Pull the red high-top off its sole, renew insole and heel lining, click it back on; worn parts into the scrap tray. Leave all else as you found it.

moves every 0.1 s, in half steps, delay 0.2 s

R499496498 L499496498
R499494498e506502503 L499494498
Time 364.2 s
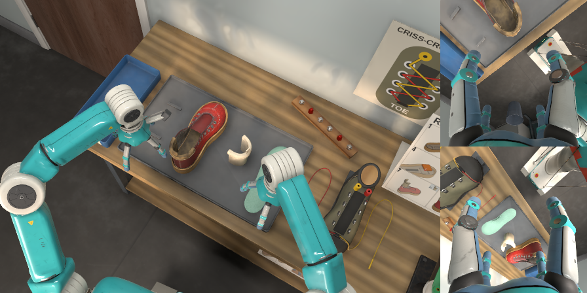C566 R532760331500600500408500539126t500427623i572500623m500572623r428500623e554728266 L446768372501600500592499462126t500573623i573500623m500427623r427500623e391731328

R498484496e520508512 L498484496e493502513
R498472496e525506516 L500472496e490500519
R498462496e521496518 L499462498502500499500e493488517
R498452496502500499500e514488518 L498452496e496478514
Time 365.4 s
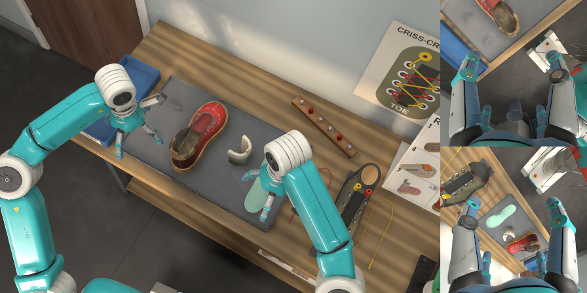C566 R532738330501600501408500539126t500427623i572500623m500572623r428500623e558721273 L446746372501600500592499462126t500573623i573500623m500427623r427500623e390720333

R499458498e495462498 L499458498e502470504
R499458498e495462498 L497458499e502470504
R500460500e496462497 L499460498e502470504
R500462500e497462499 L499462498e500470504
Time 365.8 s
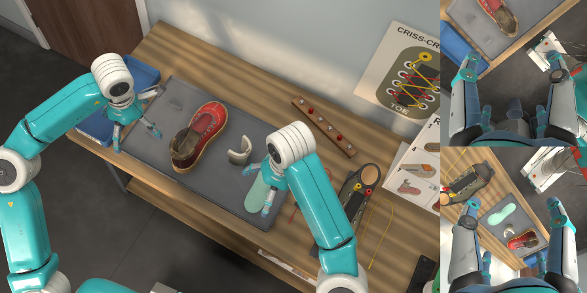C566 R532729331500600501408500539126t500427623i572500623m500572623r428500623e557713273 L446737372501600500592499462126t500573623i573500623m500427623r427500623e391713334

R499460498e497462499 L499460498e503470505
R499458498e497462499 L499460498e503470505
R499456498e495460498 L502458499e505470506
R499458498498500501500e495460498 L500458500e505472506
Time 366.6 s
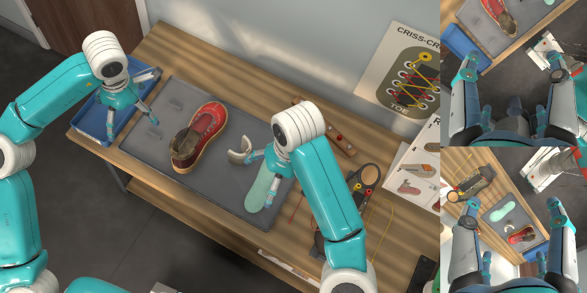C566 R532713331500600500408500539126t500427623i572500623m500572623r428500623e555695272 L446721372501600500592499462126t500573623i573500623m500427623r427500623e392701336

L500498500500500500500
L499496498
hold
R500496496
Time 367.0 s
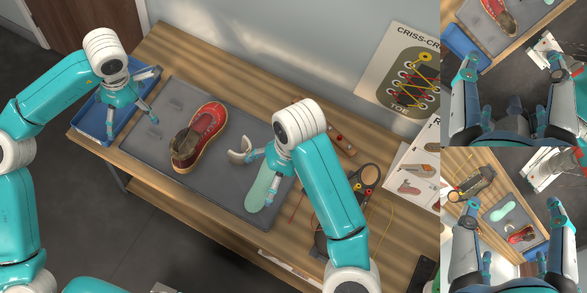C566 R532713331500600500408500539126t500427623i572500623m500572623r428500623e556693272 L446721373501600500592499462126t500573623i573500623m500427623r427500623e392700338

B502500504
B507500515
B514501531
R496498502 B521502546
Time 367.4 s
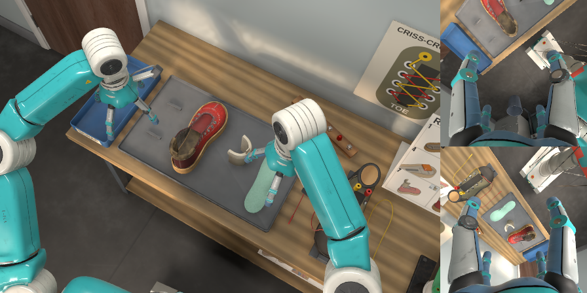C566 R532712331500600500408500539126t500427623i572500623m500572623r428500623e556693273 L446721372501600500592499462126t500573623i573500623m500427623r427500623e392700338

L496500505 B526503555
R497498504 L496498502 B531505560
B534507560
B534509554
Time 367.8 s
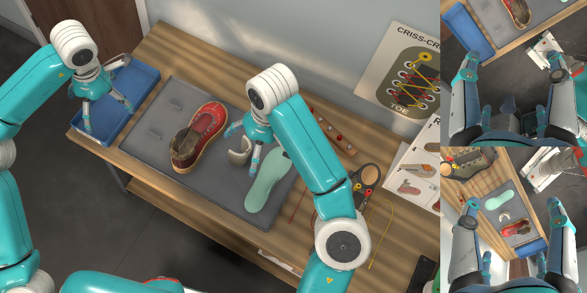C566 R520712352500600500403500523126t500427623i572500623m500572623r428500623e554693293 L428721378501600500598499478126t500573623i573500623m500427623r427500623e383700335

B533511546
B530513540
B527515530
B522517517
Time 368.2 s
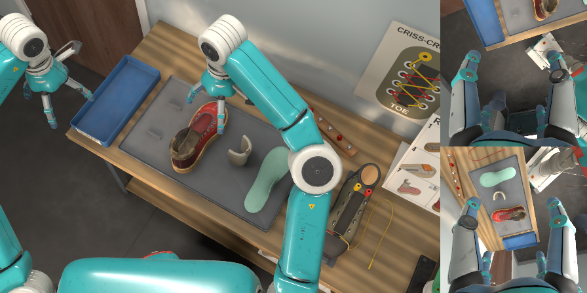C566 R499712376500600500400500500126t500427623i572500623m500572623r428500623e545693327 L404721381501600500600499500126t500573623i573500623m500427623r427500623e369700329

R504496495 L504498498 B516518504
R503496494 B509519490
L503494494
hold
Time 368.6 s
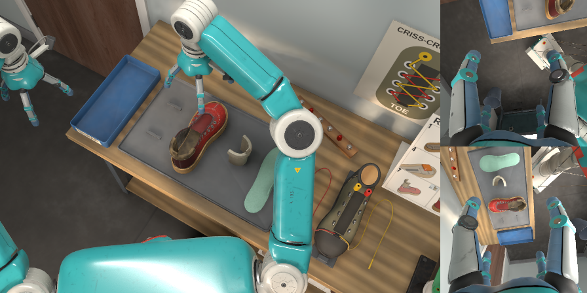C566 R489713387500600500400500491126t500427623i572500623m500572623r428500623e538693345 L394721383501600500600499510126t500573623i573500623m500427623r427500623e362700326

hold
hold
hold
R502498499
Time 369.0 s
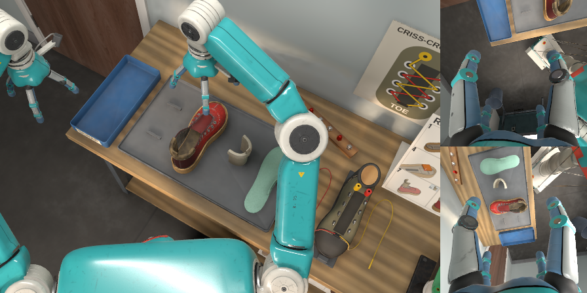C566 R491712385500600500400500494126t500427623i572500623m500572623r428500623e540693343 L396721384501600500600499507126t500573623i573500623m500427623r427500623e364700329

hold
hold
Rt500498499i502500499m500502499r498500499 B500500500
Rt500490495i510500495m500510495r490500495
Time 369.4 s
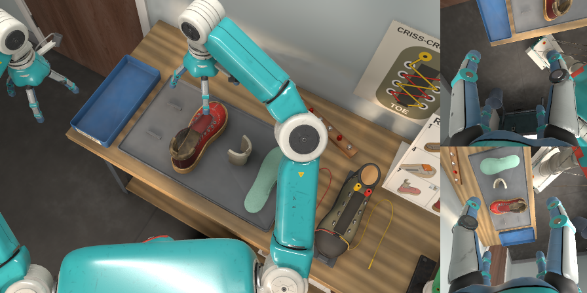C566 R492713386500600500400500494126t500427623i572500623m500572623r428500623e539693344 L396721384501600500600499507126t500573623i573500623m500427623r427500623e364700329

Rt500479487i522500487m500522487r478500487
Rt500473480i528500480m500528480r472500480
Rt500477481i524500480m500524480r476500480 L500498500
hold
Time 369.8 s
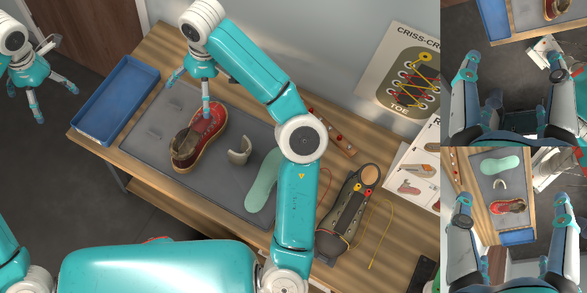C566 R492712385500600500400500494126t500413615i587500616m500587616r413500616e539693343 L397720384501600500600499507126t500573623i573500623m500427623r427500623e364700329

hold
hold
hold
R493530513496498502500t500505505i493500507m500493507r507500507e501508506 L523530501506510490500t500495500i495500500m500505500r505500500e482504491
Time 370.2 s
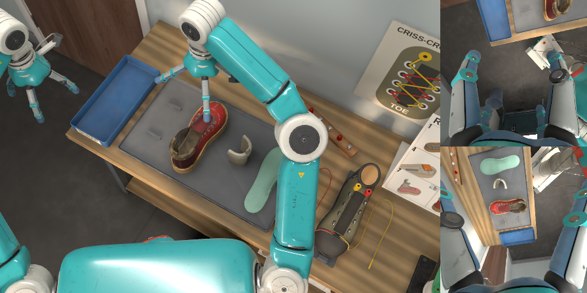C566 R492712385500600500400500494126t500396600i604500600m500604600r396500600e539693343 L397721384501600500600499507126t500573623i573500623m500427623r427500623e364700329

R488562524492494506500t500512510i488500510m500489510r511500510e505522518 L546564505509520479500e466520491
R489582526490494507500t500510508i490500508m500490508r510500508e514538527 L548584506509522475500t500495500i495500500m500505500r505500500
R493590522490494507500i496500502m500496502r504500502e522544529 L547590507511522474500t500496500i496500500m500504500r504500500
R495594516490494507500i501500498m500501498r499500498e522548529 L545594504511524474500i496500500m500504500r504500500
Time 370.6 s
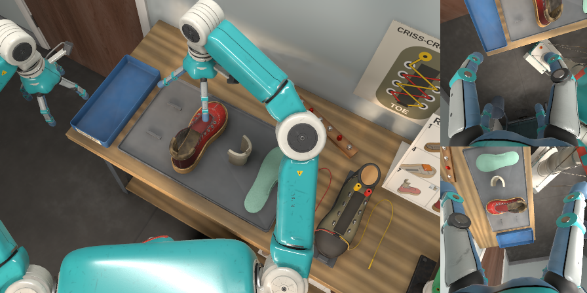C566 R490719388498600497400498492126t500402607i597500608m500597608r403500608e540695345 L402728385508600503600492499124t500569623i569500623m500431623r431500623e360702328

R493592513490494507500t500497496i505500495m500505495r495500495e518550526 L544592502511524474500t500497500i496500500m500504500r504500500e461566507
R494592514490494507500t500505503i515500486m500515486r485500486e514552527 L543592504511522474500t500497500i496500500m500504500r504500500
R495594516490494507500t500507505e510552524 L544594506511522474500t500497500i496500500m500504500r504500500
R494594514490494507500t500508505e506554524 L546594505511522474500t500497500i496500500m500504500r504500500
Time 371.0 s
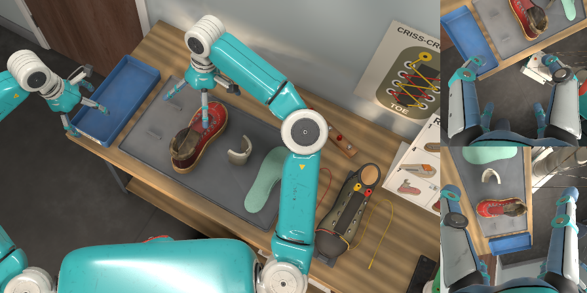C566 R489740393493599489401492488126t500407610i590500614m500590614r410500614e544706351 L412748387528596508595474481115t500564623i564500623m500436623r436500623e352714330

R493592513490494507500t500506503i499500500m500499500r501500500e500554522 L545592504511522474500t500497500i496500500m500504500r504500500
R492592515491494509500t500515507i486500512m500486512r514500512e499554519 L543594504513524473500t500497500i496500500m500504500r504500500
R495594516491494509500t500503502i495500504m500496504r504500504e497564520 L543596504512524476500t500497500i496500500m500504500r504500500
R495594516490494507500i496500502m500496502r504500502e491570518 L546594505512522476500t500497500i496500500m500504500r504500500
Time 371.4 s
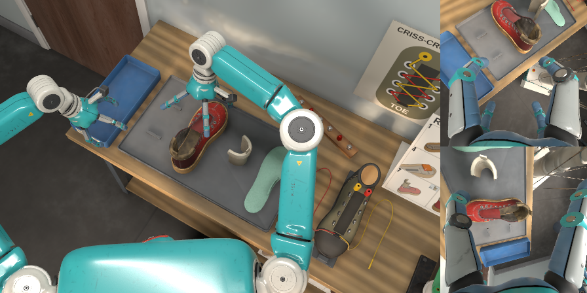C566 R487764397488597480403484483126t500417616i600500605m500600605r400500605e545717357 L424772388549586509582457461105t500560623i559500623m500441623r441500623e347728332

R495592516490494507500i502500497m500502497r498500497 L547592507511522474500t500497500i496500500m500504500r504500500
R492590515492494506500i502500497m500501498r499500498 L544592506511522474500t500497500i496500500m500504500r504500500
R493584517492494506500m500502497r498500497 L543594504512522476500t500497500i496500500m500504500r504500500
R493556517493496504500i505500495m500505495r495500495 L546592505512524476500t500496500i496500500m500504500r504500500
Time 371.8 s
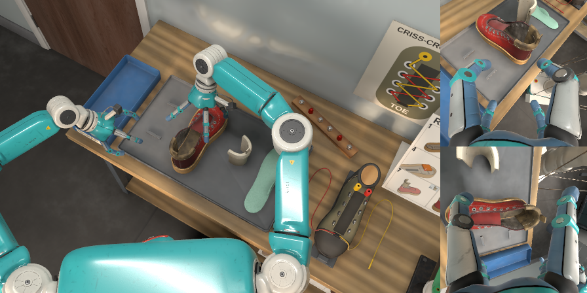C566 R486785401483595472405477480126t500419618i591500613m500591613r409500613e543732361 L434793390566575506564448444097t500556623i554500623m500446623r446500623e348746335

R494524514496498502500t500512506i499500501m500499501r501500501 L546586505512522476500t500496500i496500500m500504500r504500500
Rt500527508i480500511m500480511r520500511 L534554505509514482500t500496500i495500500m500505500r505500500
R498498501t500498499i512500489m500512489r488500489 L523522501504508491500t500497500i495500500m500505500r505500500
Ri507500493m500507493r493500493 L513502500503504496500t500497500i495500500m500505500r505500500
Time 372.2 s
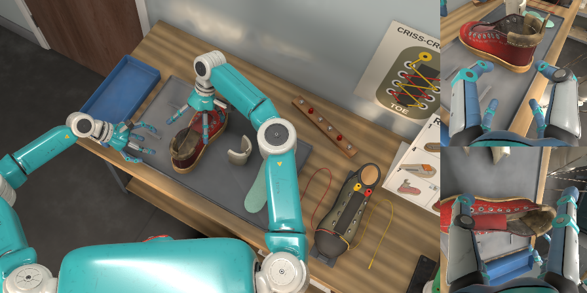C566 R484795405481593467406474479126t500424621i590500614m500590614r410500614e535742362 L444812391579561500544443431088t500552623i550500623m500450623r450500623e355767337

R500496500i502500497m500502497r498500497 L506500499t500497500i495500500m500505500r505500500
Ri495500502m500497500r503500500 Lt500497500i495500500m500505500r505500500
Rt500498499i491500506 Lt500496500i495500500m500505500r505500500
Ri494500504m500495503r505500503 L501496497t500496500i495500500m500505500r505500500
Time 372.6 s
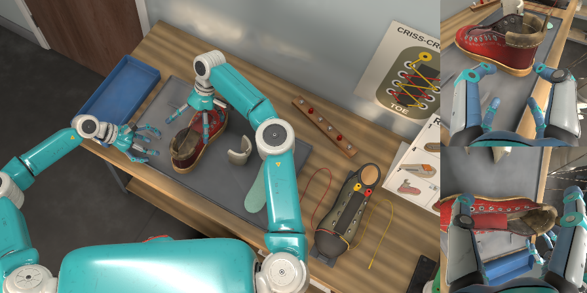C566 R484795405481593468406474479126t500419618i589500613m500590614r410500614e534742362 L446814392581559499541443429079t500548623i544500623m500456623r456500623e358772337

Rt500509504i486500507m500481509r519500509 Lt500496500i495500500m500505500r505500500
Rt500523508i467500510m500462514r538500514 Lt500495500i495500500m500505500r505500500
Rt500500501i497500502m500497502r503500502 Lt500495500i495500500m500505500r505500500
Rt500491496i509500496m500510496r490500496 Lt500495500i495500500m500505500r505500500
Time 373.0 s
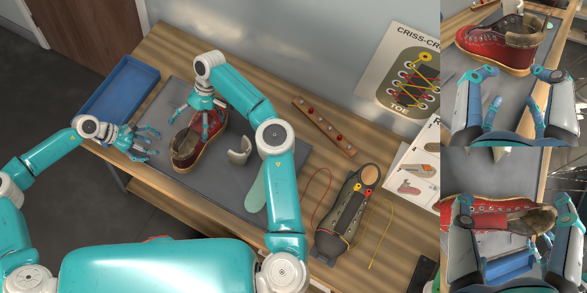C566 R484795405481593468406474479126t500423620i578500619m500578619r422500619e534742362 L446814392581559499541443429069t500544623i539500623m500461623r461500623e358772337

Rt500486494 Lt500495500i495500500m500506500r506500500
R501496497 L499494498t500495500i494500500m500506500r506500500
R500494496 Lt500494500i494500500m500506500r506500500
L501494497t500494500i494500500m500506500r506500500
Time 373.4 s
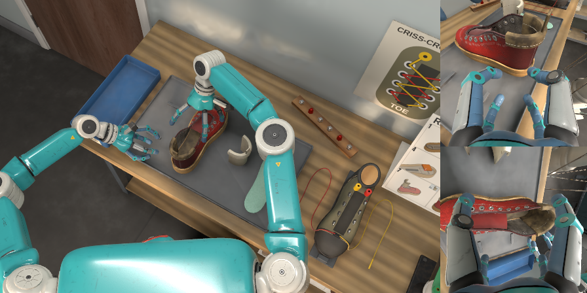C566 R484795405481593468406474479126t500419619i579500619m500580619r420500619e534742362 L446814392581559499541443429057t500537623i533500623m500467623r467500623e358772337

R501496497 Lt500494500i494500500m500506500r506500500
Lt500494500i494500500m500506500r506500500
Lt500494500i494500500m500506500r506500500
Lt500494500i494500500m500506500r506500500
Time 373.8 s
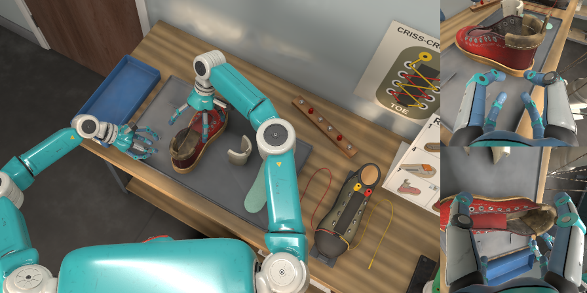C566 R484795405481593468406474479126t500418618i581500618m500582618r418500618e535742362 L446813392581559499541443429043t500530623i526500623m500474623r474500623e358772337

Lt500494500i494500500m500506500r506500500
Lt500494500i494500500m500506500r506500500
Lt500494500i494500500m500506500r506500500
Lt500494500i494500500m500506500r506500500
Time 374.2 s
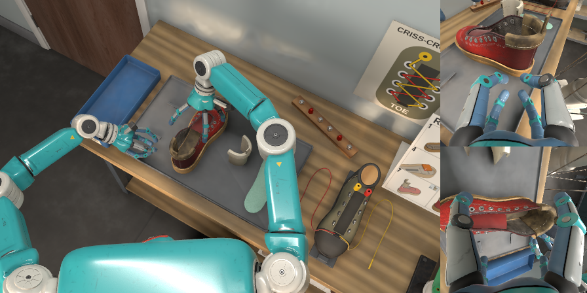C566 R484795405481593468406474479126t500418618i581500618m500582618r418500618e535742362 L446813392581559499541443429029t500523624i520500624m500481624r481500624e358772337

Lt500494500i494500500m500506500r506500500
Lt500494499i494500499m500506499r506500499
Lt500494499i493500499m500507499r507500499
Lt500495500i494500500m500506500r506500500
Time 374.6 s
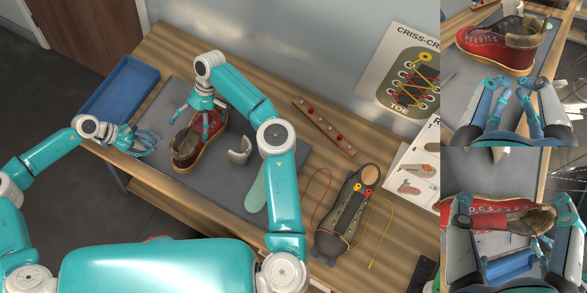C566 R484795405481593468406474479126t500418618i581500618m500582618r418500618e535742362 L446813392581559499541443429015t500516624i513500624m500487624r487500624e358772337

Lt500496500i495500500m500505500r505500500
Lt500496501i494500500m500506500r506500500
R498504496t500507504i496500502m500495503r505500503 L503498496t500495500
R491530491 L513500495t500494500
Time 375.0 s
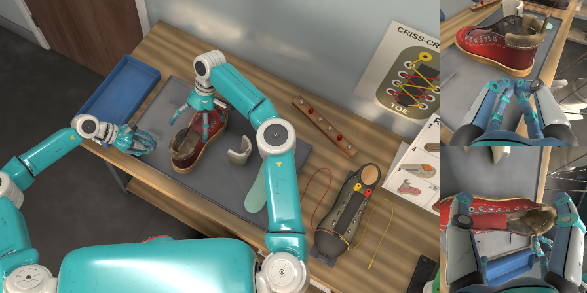C566 R484795405481593468406474479126t500418618i581500618m500582618r418500618e535742362 L446813392581559499541443429005t500510623i508500624m500492624r492500624e358772337

R486552487499500498500i496500502m500495503r505500503 L521504493t500497498i494500497m500507497r506500497
R488560486i498500502m500496502r504500502 L526504493t500494497i490500495m500511495r510500495
R492556489i498500502e494528501 L524502494502500499500
R496548488i498500502e496520502 L518500495t500494497
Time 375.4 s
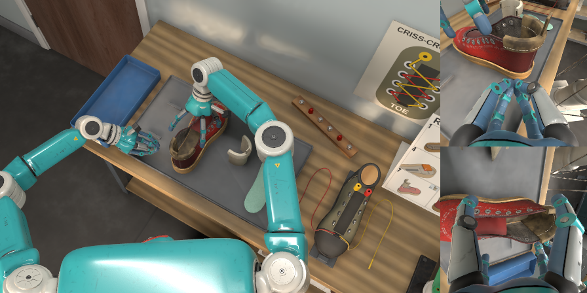C566 R482803403482593467406474479126t500425621i578500620m500577621r423500621e534745362 L449814391581559499541443429002t500508624i507500625m500493626r493500625e359772338

R498536492t500502501i494500503m500493503r507500503 L512500496
R499520494t500499500i499500501m500501500r499500500
R498508496t500499500i499500500m500501500r499500500 L504498498m500510494
Rt500499500 Li491500495m500509494r509500495
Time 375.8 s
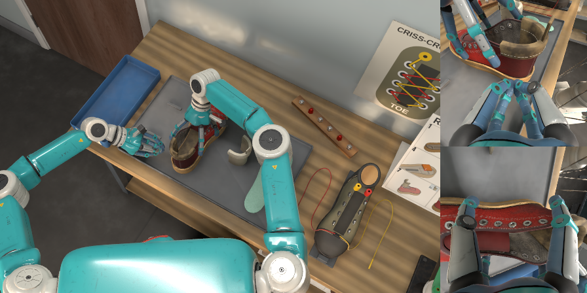C566 R481813401482593467406474479126t500426622i575500622m500573623r427500623e534750362 L453815390581559499540443429001t500507624i507500625m500493626r494500625e361773338

R499500498
R501498497 Lm500509495
Li492500495r508500495
Lt500495497
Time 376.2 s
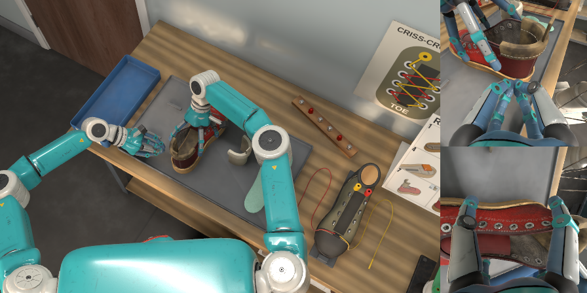C566 R481814401482593467406474479126t500425622i574500622m500575622r425500622e533751362 L453815390581559499540443429001t500507624i506500625m500493625r494500625e361773339

Lm500509495
hold
Li492500496
Rt500508501i497500501m500494501r506500501 Lr508500496
R502500499501500502500 Lm500508496
R502502499i496500502m500496501r504500501 Lr507500496
Rt500503500i493500501m500495500r505500500
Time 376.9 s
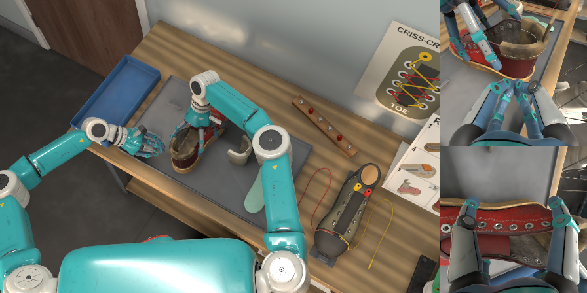C566 R481814401482593467406474479126t500429623i573500622m500572623r428500623e534751362 L453815390581559499540443429001t500507624i507500624m500493625r494500624e361773339

Rt500503500m500495500r505500500 Li493500496
Rt500503500r502500500
Ri496500500m500496500r499500500
Rt500502500i496500500m500496500
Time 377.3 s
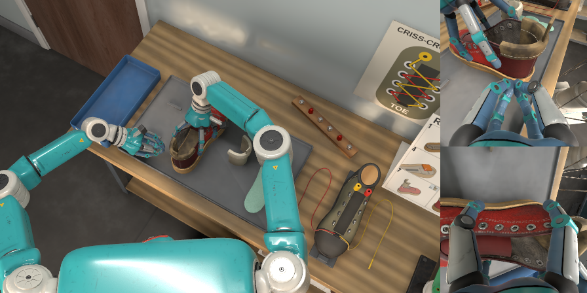C566 R481815401481593468406474479117t500435623i566500624m500565623r433500623e534752362 L453815390581559499540443429001t500507624i507500624m500493625r493500624e361773339

Rt500502500i496500500m500496500
Rt500503500i496500500m500496500 Lt500496498m500507496
Rt500503500i496500500m500496500 Lr507500496
Ri496500500m500501500 Lt500496497
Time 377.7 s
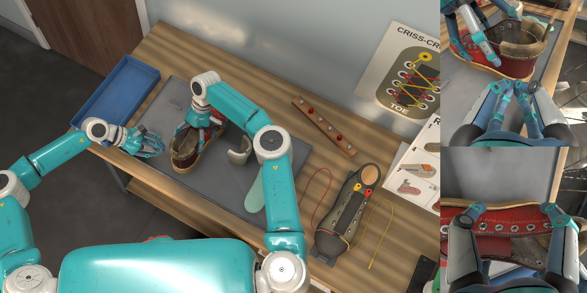C566 R481815401481593468406474479110t500437623i562500624m500561623r431500623e534752362 L453815390581559499540443429001t500507624i507500624m500493625r493500624e361773339

Rt500502500i496500500m500501500
Rt500502500i496500500 Lm500507496
Rt500502500i496500500 Lr506500496
Rt500502500i496500500 Li494500496
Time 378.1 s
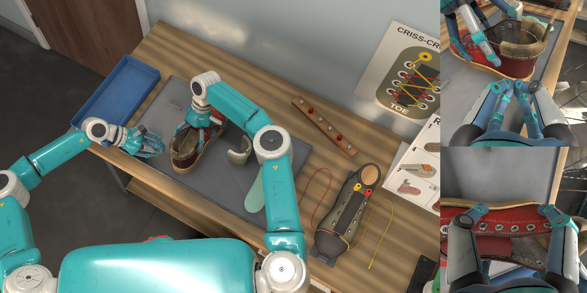C566 R481815401482593468406474479107t500441623i557500623m500561623r431500623e534752362 L453815390581559499540443429002t500508623i507500624m500493624r493500624e361773339

Rt500497500i496500500
Rt500499500i498500500m500497500r504500501
Rt500508501i485500500m500483502r518500504
Rt500522500i468500496m500466499r536500503
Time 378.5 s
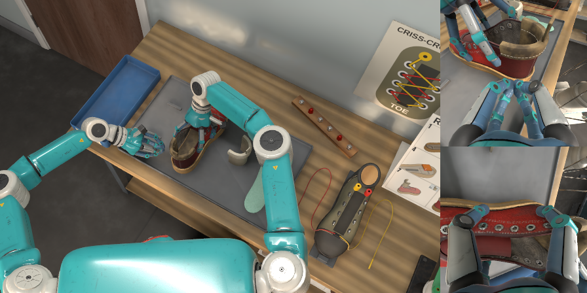C566 R481815401482593468406474479106t500442623i555500623m500561623r431500623e534752362 L453815390581559499540443429002t500508623i507500624m500493624r493500623e361773339

Rt500533496i453500488m500451491r553500496 Lm500506496
R502498499500500500500m500452491r551500495
hold
hold
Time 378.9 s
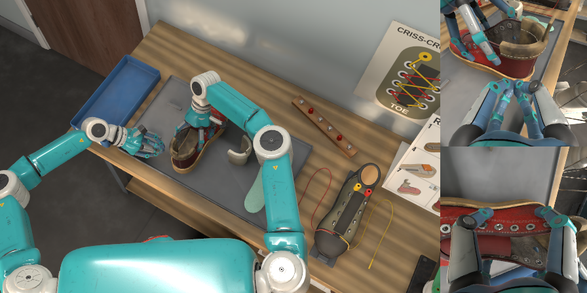C566 R481815401481593468406474478094t500449624i552500623m500556624r437500625e534752362 L453815390581559499540443429002t500508623i507500623m500493624r493500623e361773339

hold
L512510498
L524522499
L527528499499498498500
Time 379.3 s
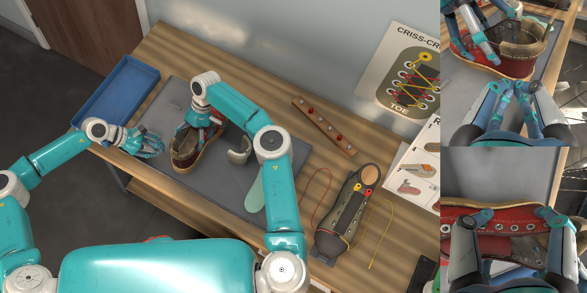C566 R481815401481593468406474478093t500450624i552500623m500556624r438500625e534752362 L453815390581559499540443429002t500508623i507500623m500492623r493500623e361773339

L524524499r505500497
L518516500t500497498i495500497
L512510498
L505510497m500506497
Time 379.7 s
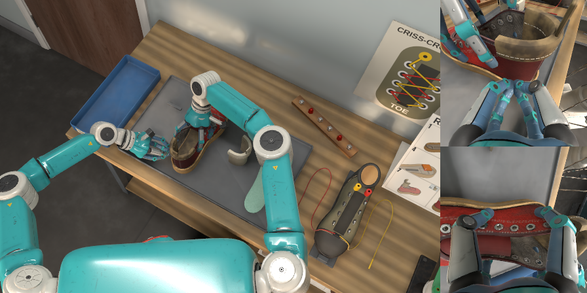C566 R481815401481593468406474478093t500450624i552500623m500556624r438500625e534752362 L459821390582558499540442429002t500508623i507500623m500492623r493500623e366777339

L503510496
L504506498
Lt500499500i500500499m500501500r499500500
Li500500499m500501500
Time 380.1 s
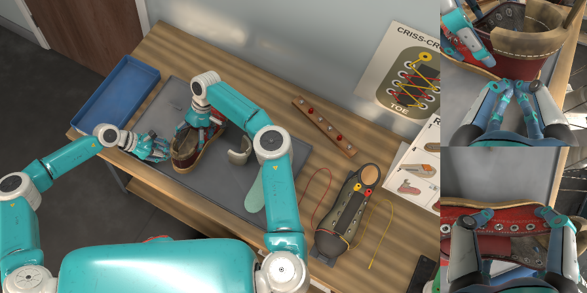C566 R481815401481593468406474478093t500450624i552500623m500556624r438500625e534752362 L459823390581558499541442429002t500508622i507500623m500493623r493500623e367778339

Li499500500m500501500
R499496498 Li499500500m500501499
R498490496
R498482496 Lt500499500m500500499r498500500
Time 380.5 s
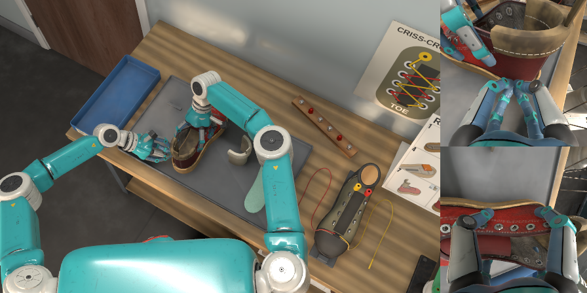C566 R481815401481593468406473478093t500450624i552500623m500556624r438500625e534752362 L460824390581558500541442429003t500508623i508500623m500491624r493500623e367778339

R499476498 Lt500500498i498500497m500504497r500500498
R499476498 Lt500488490i481500484m500521484r517500486
R497472499 Lt500477480i468500467m500534466r531500469
R497472499 Lt500482486i475500477m500527476r524500478
